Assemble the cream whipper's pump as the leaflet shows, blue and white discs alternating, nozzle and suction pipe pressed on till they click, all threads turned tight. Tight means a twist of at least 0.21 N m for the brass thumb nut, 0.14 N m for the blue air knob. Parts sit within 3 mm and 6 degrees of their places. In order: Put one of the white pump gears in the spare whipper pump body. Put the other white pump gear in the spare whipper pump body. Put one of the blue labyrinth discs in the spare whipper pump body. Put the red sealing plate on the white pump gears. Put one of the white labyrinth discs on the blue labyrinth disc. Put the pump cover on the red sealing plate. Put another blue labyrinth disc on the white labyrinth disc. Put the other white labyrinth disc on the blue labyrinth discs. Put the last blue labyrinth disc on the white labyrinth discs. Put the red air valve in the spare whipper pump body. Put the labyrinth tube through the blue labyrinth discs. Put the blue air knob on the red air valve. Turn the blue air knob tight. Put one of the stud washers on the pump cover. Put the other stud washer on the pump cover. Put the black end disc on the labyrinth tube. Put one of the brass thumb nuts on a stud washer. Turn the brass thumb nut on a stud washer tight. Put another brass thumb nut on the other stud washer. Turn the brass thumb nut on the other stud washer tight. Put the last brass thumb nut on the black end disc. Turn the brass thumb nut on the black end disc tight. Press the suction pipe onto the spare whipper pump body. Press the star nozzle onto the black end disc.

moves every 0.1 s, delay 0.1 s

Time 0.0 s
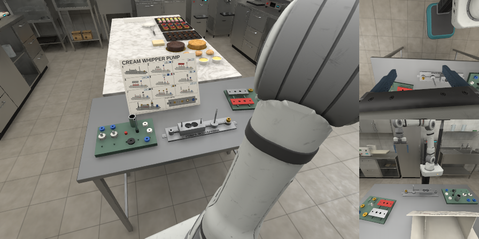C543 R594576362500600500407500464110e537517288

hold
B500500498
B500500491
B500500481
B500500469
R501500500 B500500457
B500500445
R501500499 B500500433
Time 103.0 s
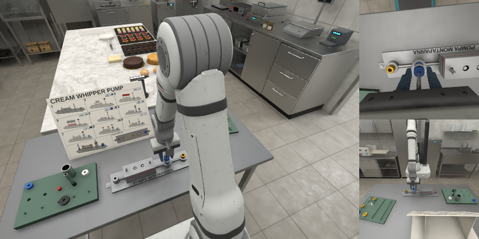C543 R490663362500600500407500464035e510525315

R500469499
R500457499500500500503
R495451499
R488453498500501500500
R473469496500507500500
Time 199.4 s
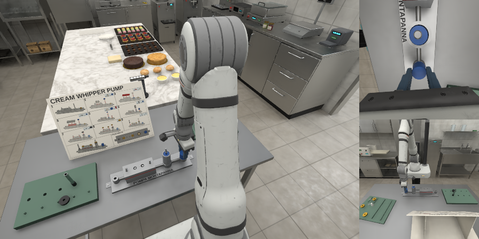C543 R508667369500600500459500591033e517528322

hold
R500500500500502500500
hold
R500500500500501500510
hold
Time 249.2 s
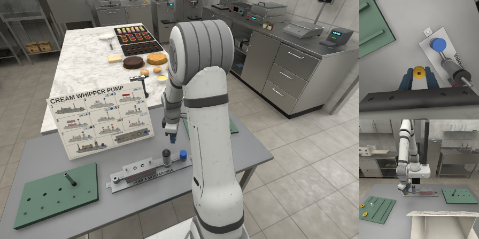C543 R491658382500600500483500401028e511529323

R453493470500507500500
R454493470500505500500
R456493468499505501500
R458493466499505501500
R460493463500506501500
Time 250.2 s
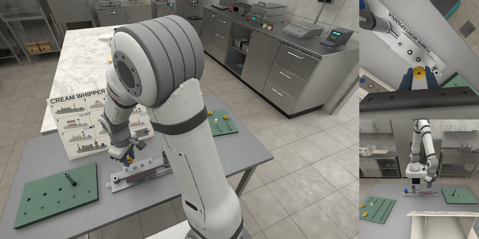C543 R451652347500600500463500407028e496524304

R494508493
R498508498
R500505500
hold
hold
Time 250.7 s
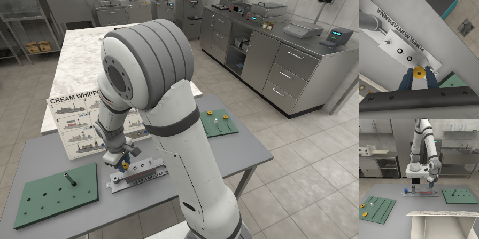C543 R449656345500600500462500407028e494525305

hold
R501501501
R501503501
R501505501
R500506500
R500505500
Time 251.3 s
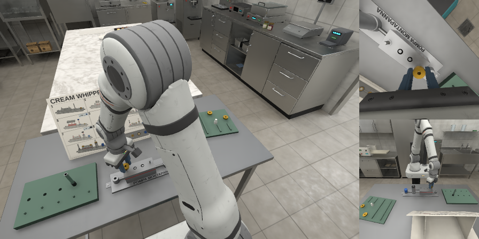C543 R449658346500600500462500407028e493526306

R500505500
R500505500
R500506500
R500504500
hold
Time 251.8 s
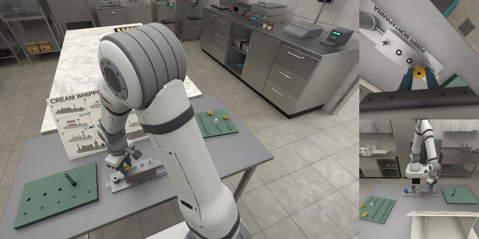C543 R449660346500600500462500407028e492527307

hold
R501501500500513500504
R501501500500528500500
R501501500500542500500
R501501500500550500500
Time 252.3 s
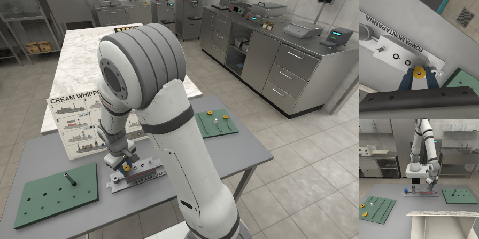C543 R449660346500600500433500425028e492527308

R501501500500555500500
R501501500500556500500
R501501500500556500500
R501501500500556500500
R501501500500556500500
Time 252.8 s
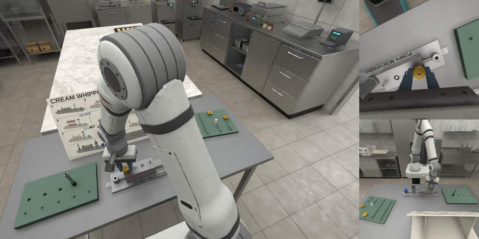C543 R449660346500600500401500514028e491527307

R501501500500556500500
R502501500500556500500
R502501500500556500500
R502501500500556500500
R502501500500556500500
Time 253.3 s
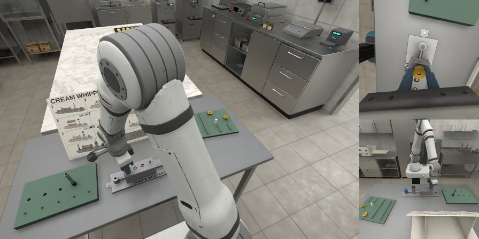C543 R449660346500600500457500590028e491527307

R502501500500556500500
R501501500500554500500
R501501500500545500500
R501501500500533500512
R501501500500520500500
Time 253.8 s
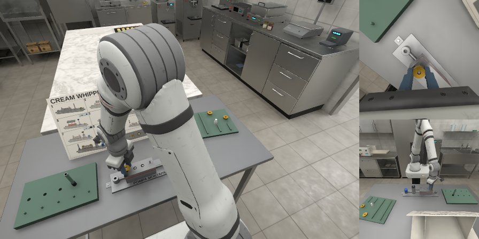C543 R449660346500600500539500592027e491527308

hold
R501501500500490500500
R500499500500473500500
R500499500500458500500
R500499500500449500500
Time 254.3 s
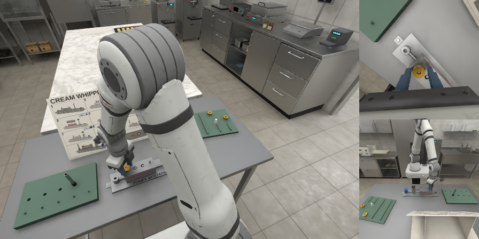C543 R449660346500600500513500599039e491527308

R499500500500444500500
R499500500500443500500
R500500500500443500500
R501500500500443500500
R500500500500443500500
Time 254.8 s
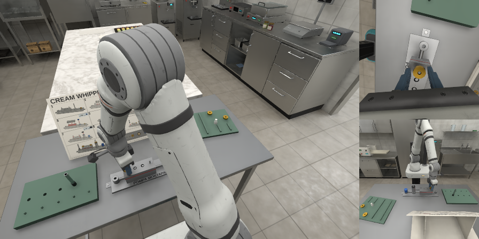C543 R449661346500600500423500563039e491527308

R500500500500443500500
R500500500500443500500
R500500500500443500500
R500499500500443500500
R500499500500443500500
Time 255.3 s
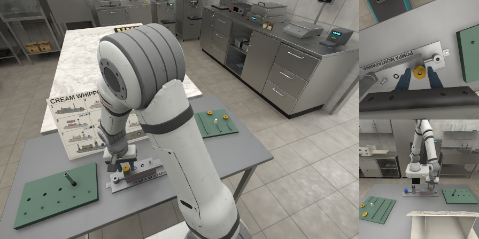C543 R449661346500600500406500467039e491527308

R500500500500443500500
R500500500500443500500
R500500500500443500500
R500500500501443500500
R500500500501443500500
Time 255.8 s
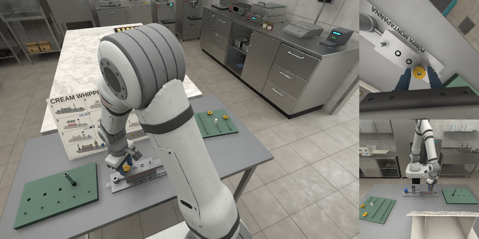C543 R449661346500600500479500402039e491527308

R500500500500443500500
R500499500500444500500
R500500500500444500500
R500500499501443500500
R500500500501443500500
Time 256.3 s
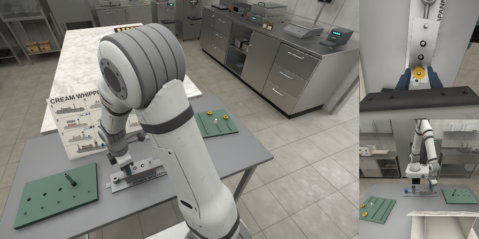C543 R449661346500600500572500431039e491527308

R500499500500443500500
R501500500500443500500
R500500500500443500500
R500500500500445500500
R500500500500454500500
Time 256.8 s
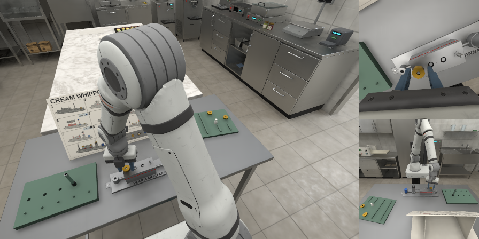C543 R449661346500600500597500524039e491527308

R500500500501466500485
R500500500501480500500
R500499500500491500500
hold
hold
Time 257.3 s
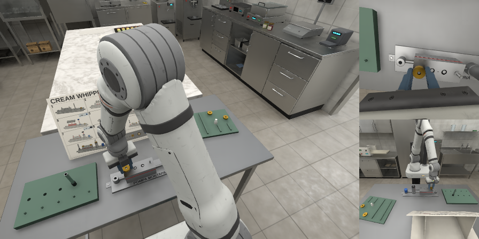C543 R449661346500600500583500556028e491527308

R501500500500500500494
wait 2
R501500500500514500500
R501500500500529500500
R501500500500543500500
R501500501500552500500
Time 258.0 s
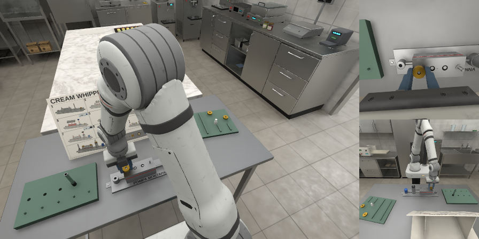C543 R449661346500600500597500524027e491527308

R501500501500557500500
R501500501500558500500
R501500501500558500500
R502500501500555500500
R502500501500543500500
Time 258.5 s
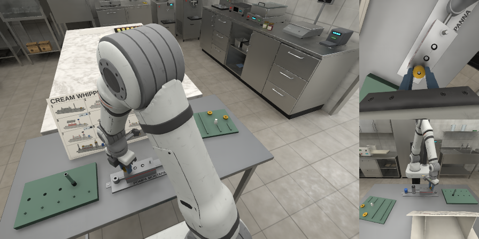C543 R449661346500600500573500431027e491527308

R502500500500529500500
R502500500500521500500
R502500500500520500500
R502500500500520500500
R502500500500522500500
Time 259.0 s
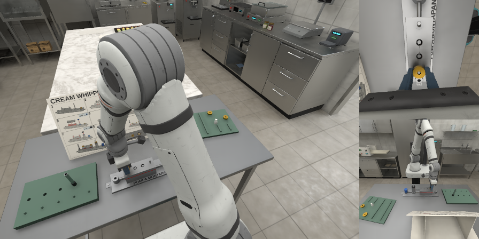C543 R449661346500600500538500408027e491527308

R502500500500534500500
R502500500500548500500
R502500500499556500500
R502500500499558500500
R502500499500558500500
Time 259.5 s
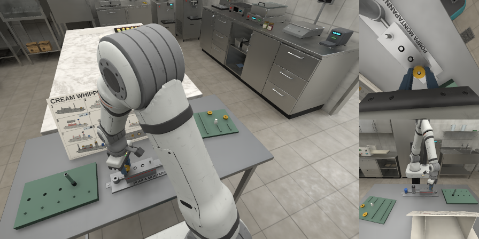C543 R449661346500600500459500409027e491527308

R502500499500558500500
R502500499499558500500
R502500499499558500500
R502500499499558500500
R502500499499558500500
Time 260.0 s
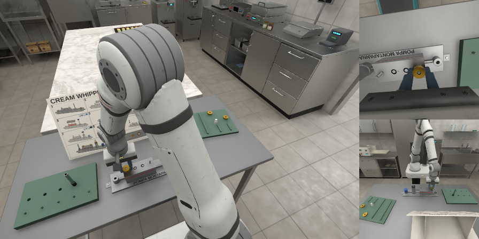C543 R449661346500600500401500487027e491528308

R501500499500558500500
R501500499500558500500
R501500499500557501500
R501500499500557501500
R501500499500557500500
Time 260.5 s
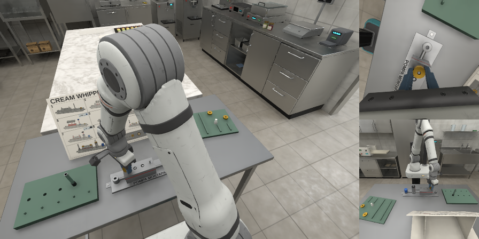C543 R449661346500600500437500578027e491528308

R501500499500555500500
R500500499500543500500
R500500499500528500500
R500500500500520500500
R500500500500519500500
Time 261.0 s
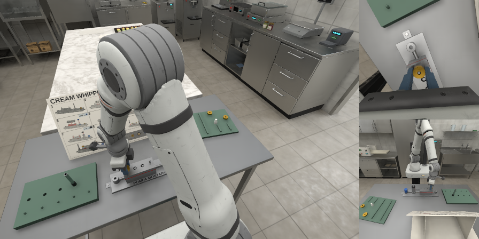C543 R449661346500600500501500600027e491528308

R500500500500519500500
R500500500500519500500
R500500500500522500500
R500500500500524500512
R500499500500518500500
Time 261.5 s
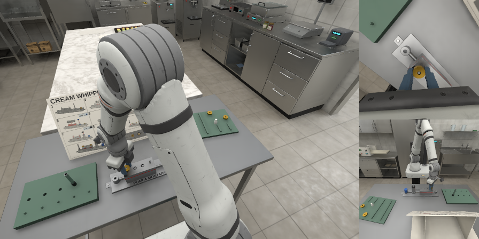C543 R449661346500600500538500592027e491528308

hold
R500500500500490500500
R500500500500473500500
R500500500500458500500
R500500500500449500500
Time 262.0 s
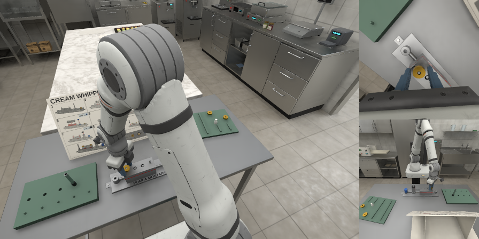C543 R449661346500600500512500599039e491528308

R501500500500444500500
R500500500500443500500
R500499500500443500500
R500500500500443500500
R500500500500443500500
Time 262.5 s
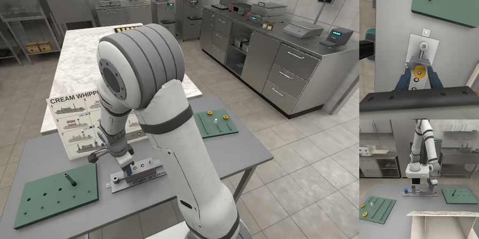C543 R449661346500600500422500563039e491527308

R500500500500443500500
R500499500500443500500
R500500500500443500500
R500500500500444500500
R500500500500444500500
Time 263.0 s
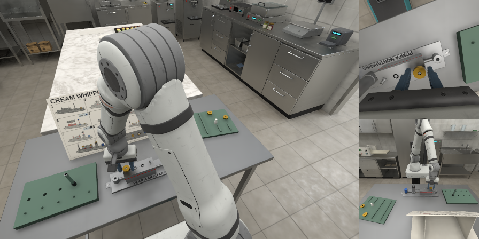C543 R449661346500600500406500467039e491528308

R500499500500443500500
R501500500500443500500
R500500500500443500500
R500500500500443500500
R500500500501443500500
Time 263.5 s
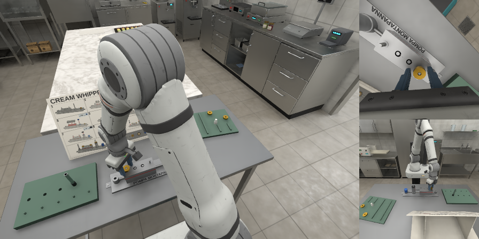C543 R449661346500600499479499402039e491528308

R500500500501443500500
R500500499500443500500
R500499500500443500500
R500500500500443500500
R500500500501443500500
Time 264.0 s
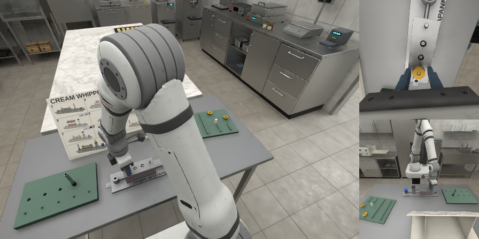C543 R449661346500600500572500431039e491528308

R500500500501443500500
R500499500500443500500
R500499500500443500500
R500500500500445500500
R500500500500455500500
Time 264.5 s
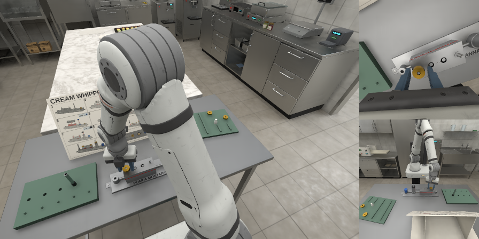C543 R449661346500600500597500525039e491527308

R500500500500467500485
R500500500500480500500
R501500500500490500500
hold
R501500500
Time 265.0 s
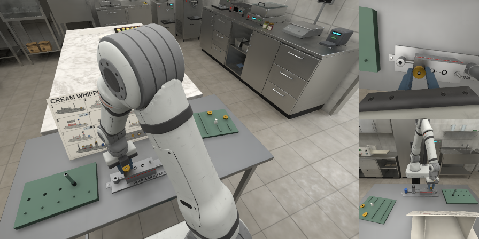C543 R449661346500600500583500556028e491528308

hold
R501500500500500500494
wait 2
R501500500500514500500
R501500500500529500500
R501500500500543500500
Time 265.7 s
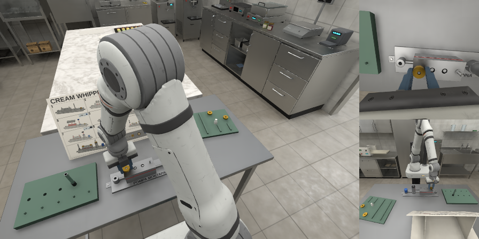C543 R449661346500600500592500540027e491528308

R501500501500552500500
R501500501500557500500
R501500501500558500500
R501500501500558500500
R502500501500557500500
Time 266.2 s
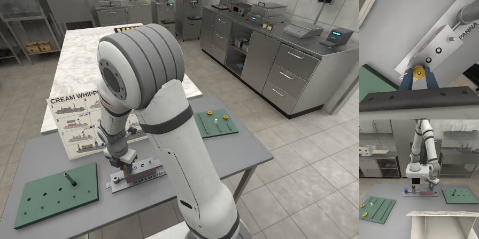C543 R449661346500600500584500446027e491527308

R502500501500557500500
R502500500500558500500
R502500500500558500500
R502500500499558500500
R502500500499558500500
